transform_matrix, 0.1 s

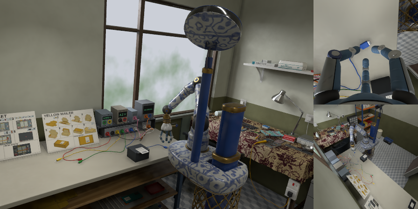R 401 -25 63, -9 -1 -100, -70 72 5, 33, tips 0 -24 146, 22 12 147, -21 12 146. Base. Camera -876 1141 818, 75 -61 -26, -61 -79 9
matrix: -0.713 -0.695 -0.090 0.401 -0.697 0.717 -0.014 -0.025 0.074 0.053 -0.996 0.063; gripper: 0.033; thumb: 0.000 -0.024 0.146; index: 0.022 0.012 0.147; middle: -0.021 0.012 0.146
base: 0.000 0.000 0.000

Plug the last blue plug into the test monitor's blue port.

matrix: -0.712 -0.696 -0.089 0.401 -0.698 0.716 -0.014 -0.025 0.074 0.052 -0.996 0.057; index: 0.021 0.012 0.147
